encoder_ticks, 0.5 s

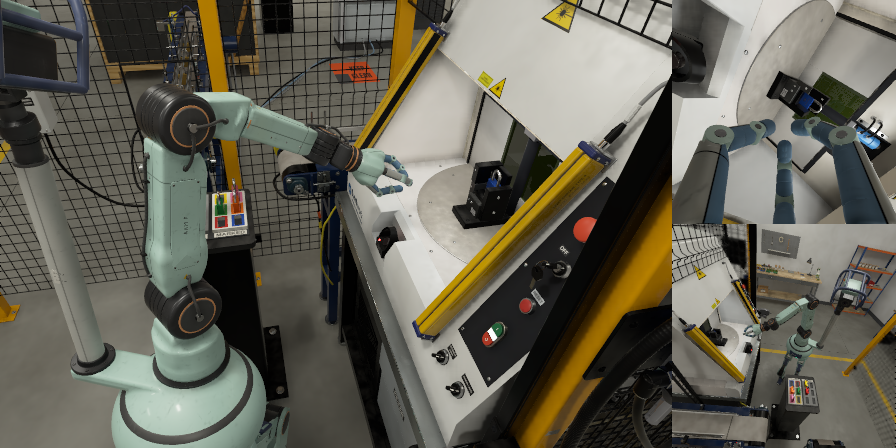R joints 35 0 116 -83 24 105, 388 -406 287, 35 -79 -51, 21 -47 86, 21, tips 0 -20 144, 16 9 145, -15 9 145. Torso joints 235. Base. Camera -564 -414 929, 75 14 -64, 20 -98 2
2447,2045,3373,1103,2317,3242,21,0,-20,144,16,9,145,-15,9,145,235,0,0,2048

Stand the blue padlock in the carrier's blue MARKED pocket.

2532,2204,3143,1291,2257,3007,33,0,-24,146,21,12,147,-21,12,147,235,0,0,2048
